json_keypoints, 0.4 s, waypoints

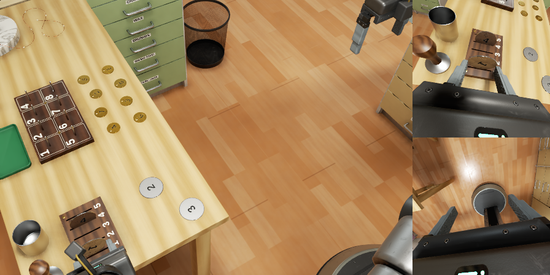R 456 21 272, 0 0 -100, 0 -100 0, 110. L 409 735 57, 77 -1 -64, -1 -100 0, 57. Camera 17 697 889, 51 -29 -81, -50 -87 0
{"right": {"points": [456.5, 20.9, 392.5, 456.5, 85.8, 272.4, 456.5, -44.2, 272.5]}, "left": {"points": [316.7, 736.8, 133.9, 408.1, 697.0, 56.9, 409.0, 773.7, 56.6]}}

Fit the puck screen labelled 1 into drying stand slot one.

{"right": {"points": [456.5, 20.6, 392.5, 456.5, 85.6, 272.4, 456.5, -44.4, 272.5]}, "left": {"points": [317.7, 736.8, 125.0, 409.1, 701.8, 48.0, 409.9, 768.9, 47.6]}}
